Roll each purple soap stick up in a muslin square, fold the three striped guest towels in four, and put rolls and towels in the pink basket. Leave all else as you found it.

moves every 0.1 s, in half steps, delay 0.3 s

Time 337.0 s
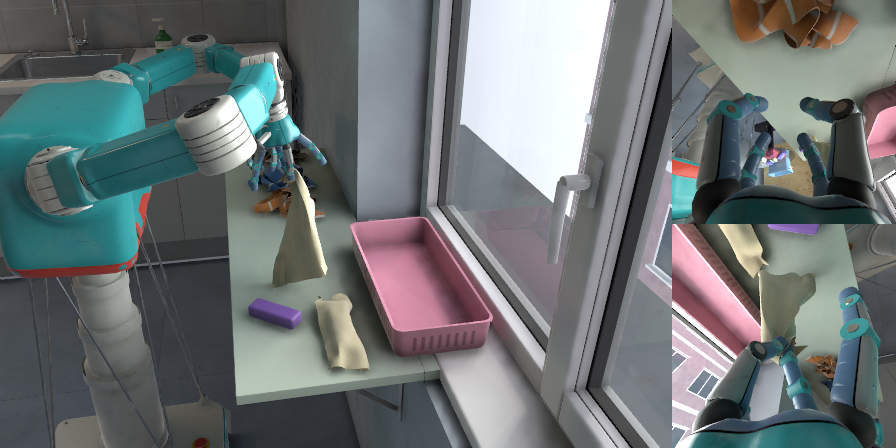C528 R475623540521597508463500593000t500494625i576500622m500502626r425500622e455575465 L456651615503594467583516553050t500532623i532500623m500468624r468500623e404596685

R499484538505512485500 L519484485478482504500
R497484537503512486500 L519486485479480505500
R497482537503512486500 L518486482479480507500
R499482538505512485500 L517486484479482505500
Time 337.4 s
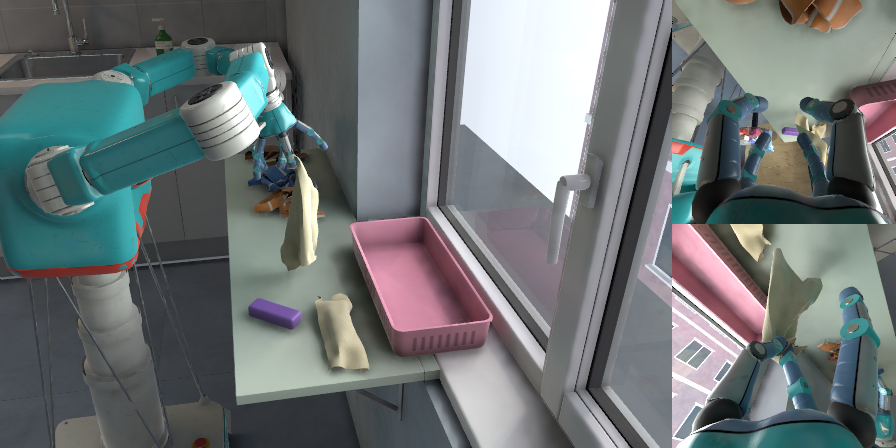C528 R476620549533594509472500596000t500494625i576500622m500502626r425500622e456572472 L460648612505587452573529561050t500532623i532500623m500468624r468500623e403599686

R499486529504510488500 L513488487483486503500
R497490519502506492500m500462470 L507492490487490503500
R498494508503504495500 L503494495
hold
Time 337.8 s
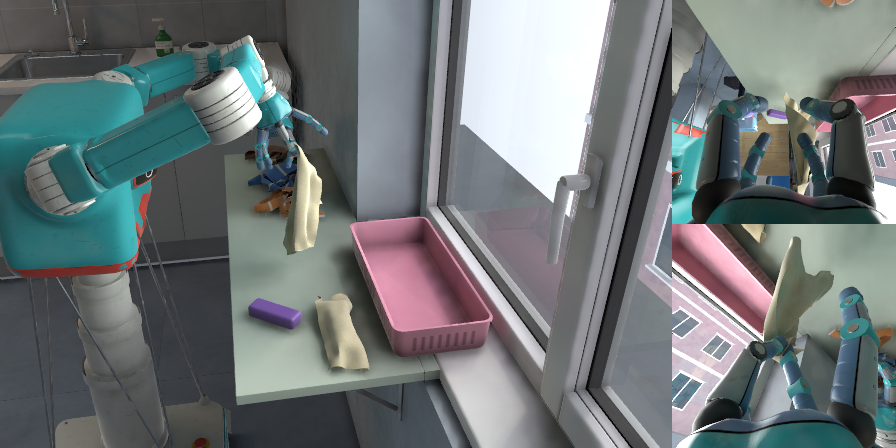C528 R476616557543590508481500598000t500494625i576500622m500502626r425500622e455569481 L464646608509579440563542565050t500532623i532500623m500468624r468500623e403601686

R498498499
hold
hold
hold
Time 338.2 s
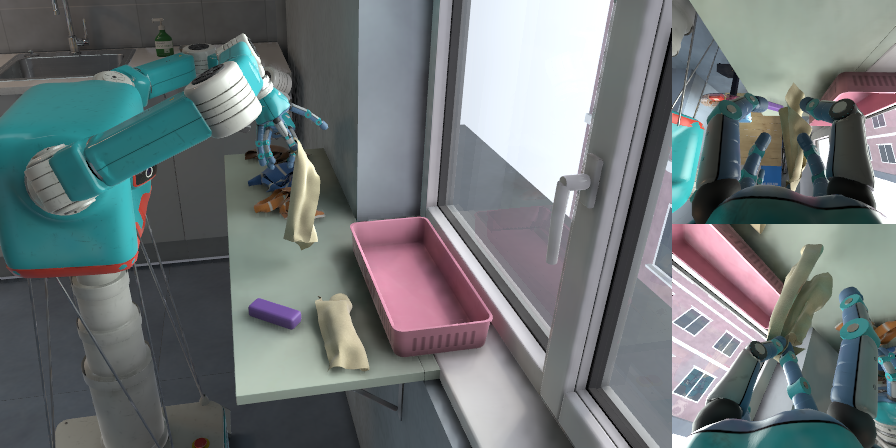C528 R476616558546588508483500599000t500494625i576500622m500502626r425500622e455569482 L465645607511577437560546565050t500532623i532500623m500468624r468500623e403602686

hold
hold
hold
hold
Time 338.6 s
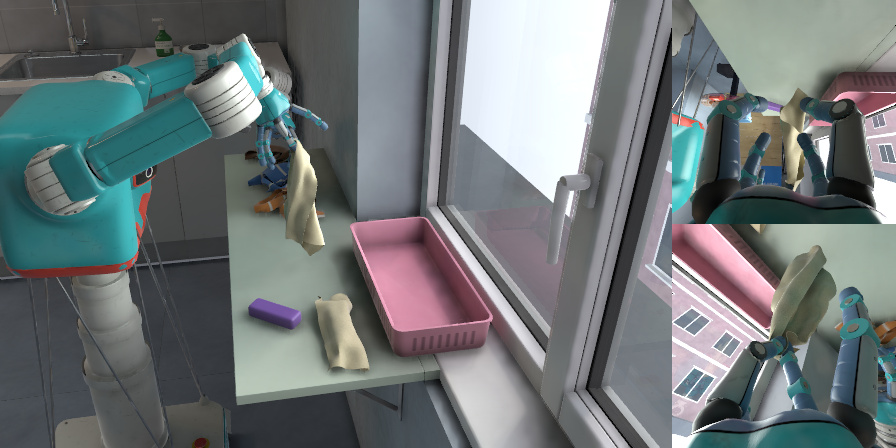C528 R476616559546588508483500599000t500494625i576500622m500502626r425500622e455569482 L465645607511577437560546565050t500532623i532500623m500468624r468500623e403602686

hold
hold
hold
hold
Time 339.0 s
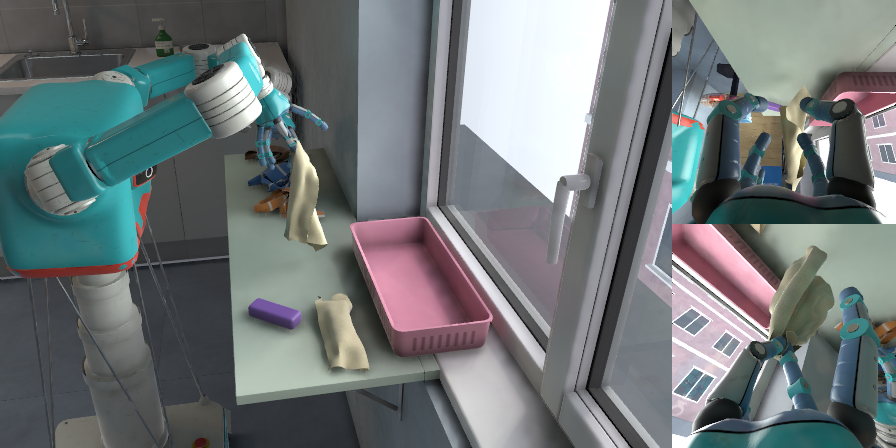C528 R476616559546588508483500599000t500494625i576500622m500502626r425500622e455569482 L465645607511577437560545565050t500532623i532500623m500468624r468500623e403602686

hold
hold
hold
hold
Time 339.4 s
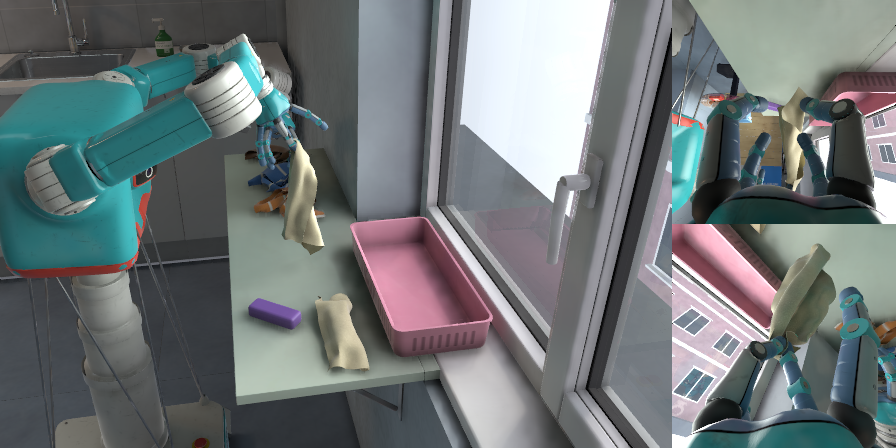C528 R476616559546588508483500599000t500494625i576500622m500502626r425500622e455569482 L465645607511577437560545565050t500532623i532500623m500468624r468500623e403602686

hold
hold
hold
hold
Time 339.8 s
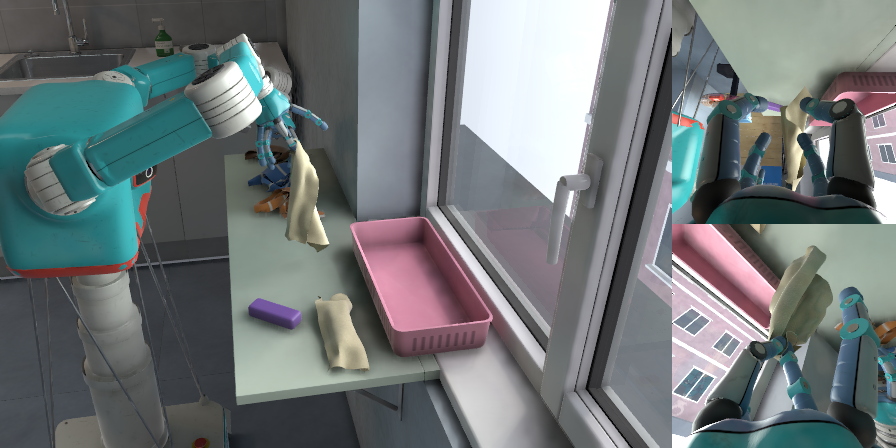C528 R476616559546588508483500599000t500494625i576500622m500502626r425500622e455569482 L465645607511577437560545565050t500532623i532500623m500468624r468500623e403602686

hold
hold
hold
hold
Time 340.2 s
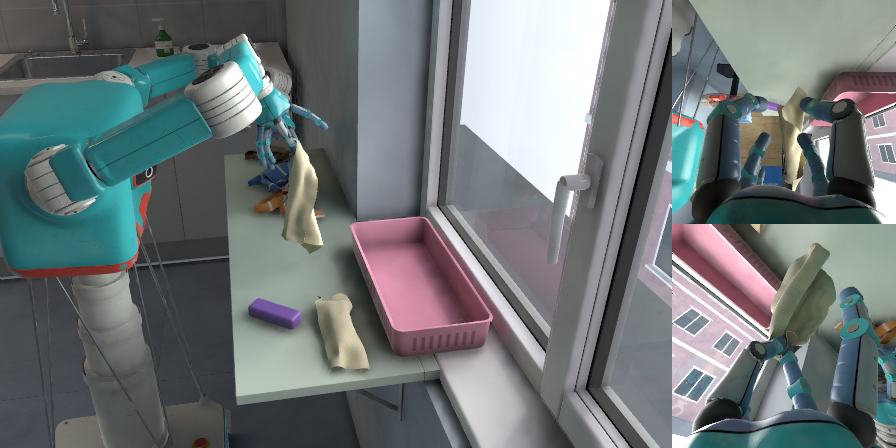C528 R476616559546588508483500599000t500494625i576500622m500502626r425500622e455569482 L465645607511577437560545565050t500532623i532500623m500468624r468500623e403602686

hold
hold
hold
hold
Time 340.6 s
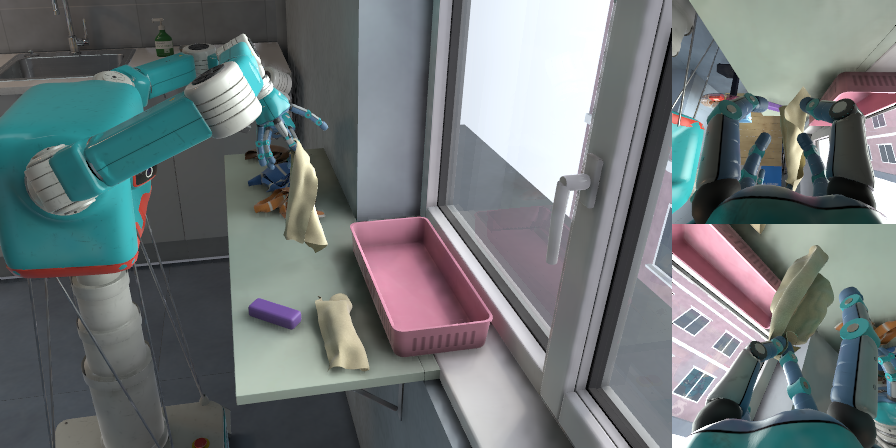C528 R476616559546588508483500599000t500494625i576500622m500502626r425500622e455569482 L465645607511577437560545565050t500532623i532500623m500468624r468500623e403602686

hold
hold
hold
hold
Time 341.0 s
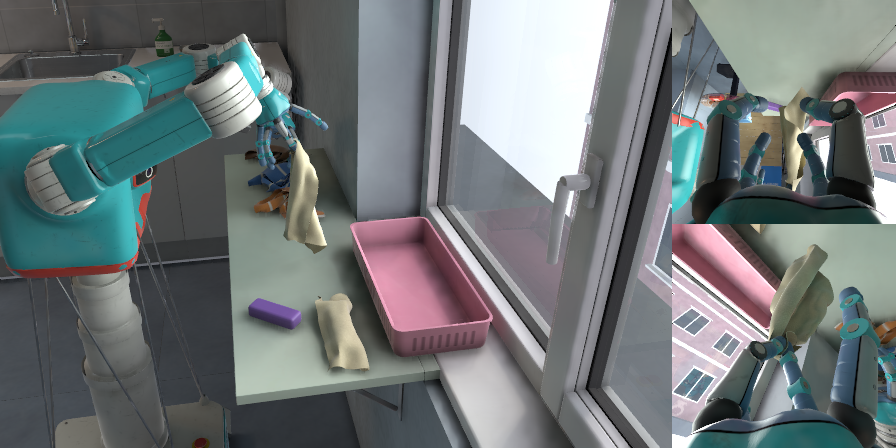C528 R476616559546588508483500599000t500494625i576500622m500502626r425500622e455569482 L465645607511577437560545565050t500532623i532500623m500468624r468500623e403602686

hold
hold
hold
hold
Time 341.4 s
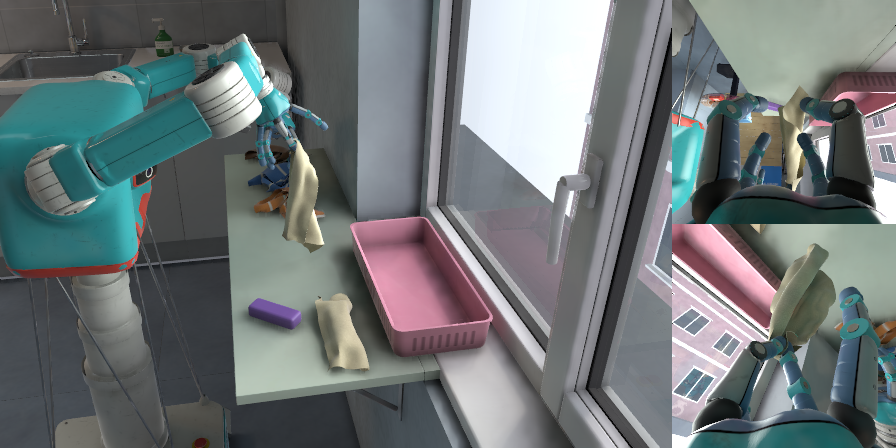C528 R476616559546588508483500599000t500494625i576500622m500502626r425500622e455569482 L465645607511577437560545565050t500532623i532500623m500468624r468500623e403602686

hold
hold
hold
hold
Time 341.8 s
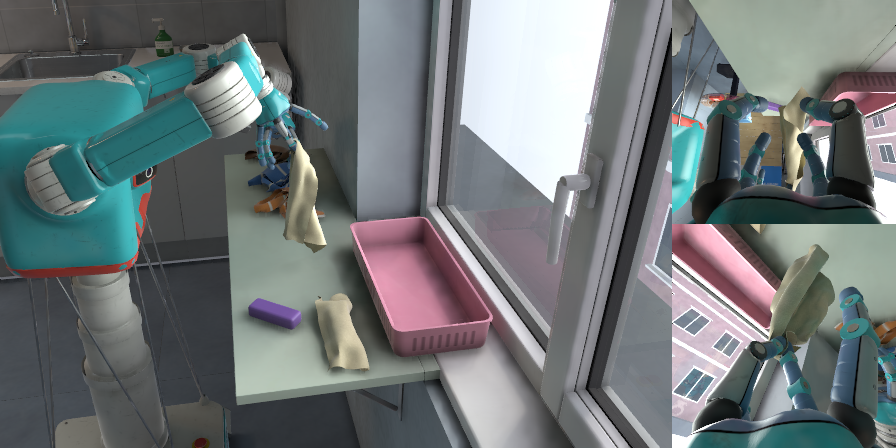C528 R476616559546588508483500599000t500494625i576500622m500502626r425500622e455569482 L465645607511577437560545565050t500532623i532500623m500468624r468500623e403602686

hold
hold
hold
hold
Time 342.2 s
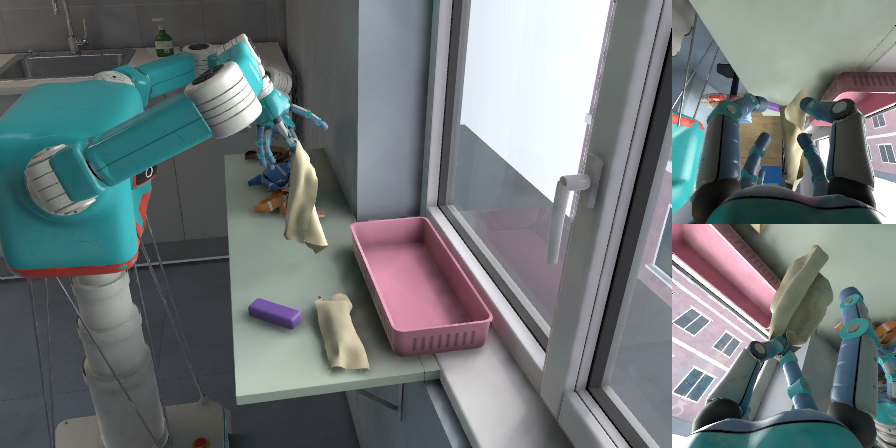C528 R476616559546588508483500599000t500494625i576500622m500502626r425500622e455569482 L465645607511577437560545565050t500532623i532500623m500468624r468500623e403602686

hold
hold
hold
hold
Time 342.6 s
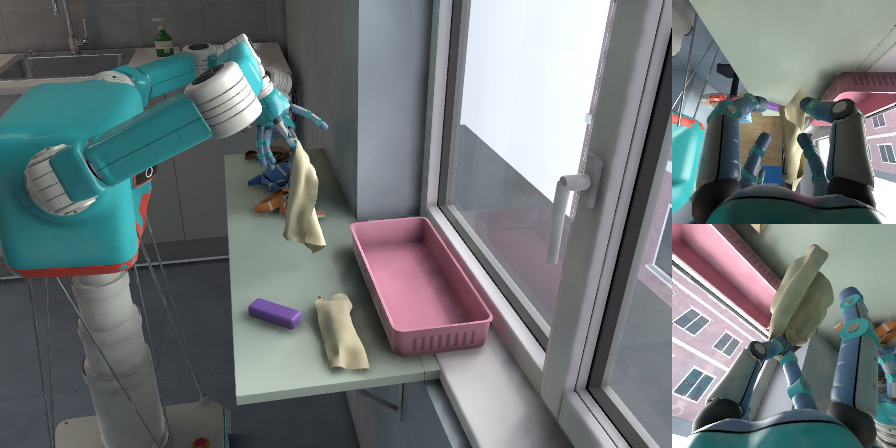C528 R476616559546588508483500599000t500494625i576500622m500502626r425500622e455569482 L465645607511577437560545565050t500532623i532500623m500468624r468500623e403602686

hold
hold
hold
hold
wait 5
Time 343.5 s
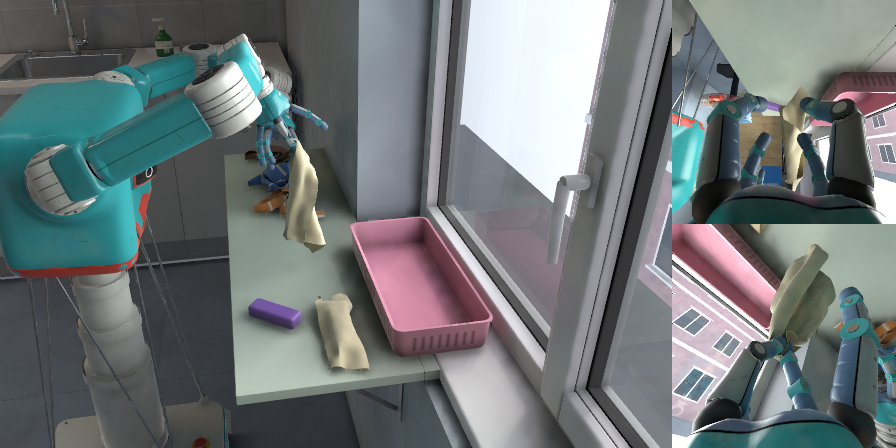C528 R476616559546588508483500599000t500494625i576500622m500502626r425500622e455569482 L465645607511577437560545565050t500532623i532500623m500468624r468500623e403602686

hold
hold
hold
hold
